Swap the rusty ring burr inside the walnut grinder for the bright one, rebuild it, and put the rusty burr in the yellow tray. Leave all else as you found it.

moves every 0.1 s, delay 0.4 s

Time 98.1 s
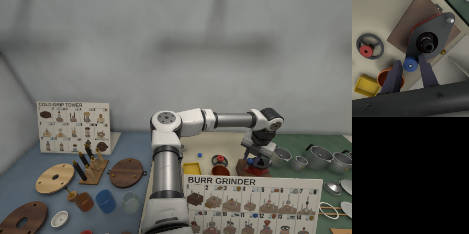C537 R581640354500600500561500421031e493575335

R500500500500556501500e499504500
R500500500500556501500
R500500500499555501500
R500500500500555501500
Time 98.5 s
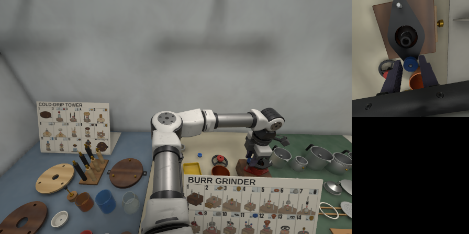C537 R581640354500600500482500402031e493575335

R500500500500556500500
R500500500500556500500
R500500500500555501500
R500500500500555501500
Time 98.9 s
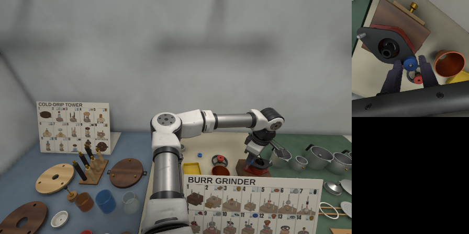C537 R581639354500600500415500447031e493576335

R500500500500556501500
R500500500500552500500
R500500500500532500500
R500500500500511500500
